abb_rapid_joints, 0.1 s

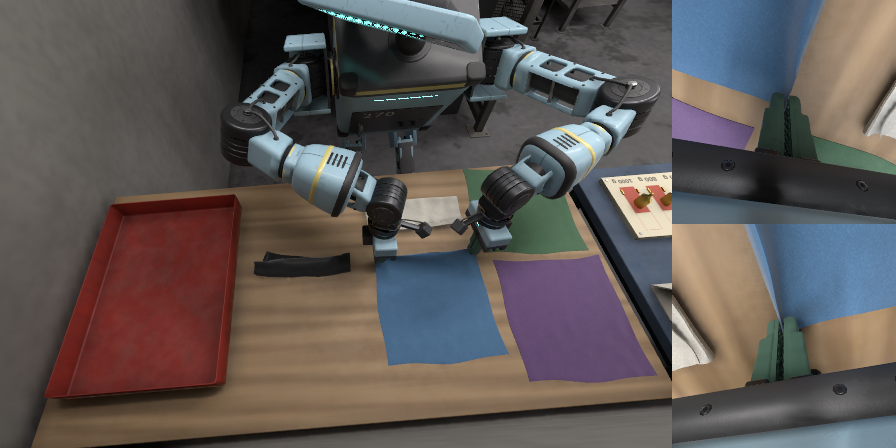R joints 141 26 -110 98 -80 74 -19, 542 -105 878, 10 0 -99, 99 -4 10, 3. L joints 138 30 -106 99 -84 78 -19, 542 127 880, 11 0 -99, -99 -6 -11, 3. Torso joints 327. Base. Camera 863 -209 1597, -51 0 -86, 7 100 -4
T_ROB_R: MoveAbsJ [141.0,25.6,-110.1,97.5,-80.2,74.4,-19.1], vmax, fine, tool0;
T_ROB_R: g_MoveTo 2.8;
T_ROB_L: MoveAbsJ [137.9,30.1,-105.7,99.5,-83.8,77.7,-18.9], vmax, fine, tool0;
T_ROB_L: g_MoveTo 2.8;
Set_torso [326.9];
Set_base [0.0,0.0,0.0];

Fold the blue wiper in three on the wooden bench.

T_ROB_R: MoveAbsJ [142.2,26.8,-110.3,102.5,-81.0,74.2,-15.3], vmax, fine, tool0;
T_ROB_R: g_MoveTo 4.4;
T_ROB_L: MoveAbsJ [139.9,31.7,-107.1,104.4,-83.8,76.3,-16.3], vmax, fine, tool0;
T_ROB_L: g_MoveTo 4.4;
Set_base [0.0,-0.1,0.0];
